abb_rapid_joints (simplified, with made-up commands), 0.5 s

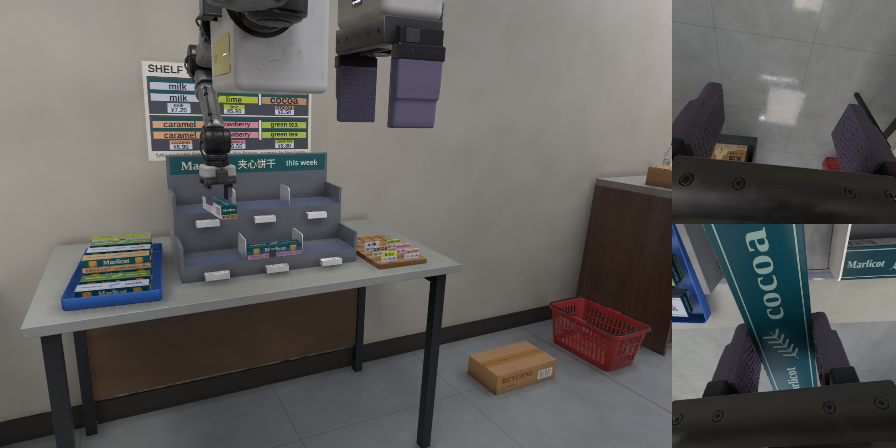R joints 17 86 -106 137 2 -51 -10, 51 -373 243, 0 0 -100, -98 -17 0, 45. L joints 91 33 91 124 90 88 23, 48 622 524, 0 0 -100, 0 -100 0, 94. Torso joints 626. Base. Camera 245 996 529, -37 -89 -25, -92 38 3
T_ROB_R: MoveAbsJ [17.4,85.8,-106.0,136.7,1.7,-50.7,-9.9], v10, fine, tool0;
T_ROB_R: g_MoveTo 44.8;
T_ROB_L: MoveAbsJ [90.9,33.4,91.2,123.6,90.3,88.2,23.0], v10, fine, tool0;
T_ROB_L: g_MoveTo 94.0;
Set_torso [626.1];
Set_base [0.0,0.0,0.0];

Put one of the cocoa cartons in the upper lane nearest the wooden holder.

T_ROB_R: MoveAbsJ [2.6,92.7,-115.5,136.3,-31.5,-47.9,51.8], v300, fine, tool0;
T_ROB_R: g_MoveTo 38.8;
Set_base [-0.2,0.0,0.0];
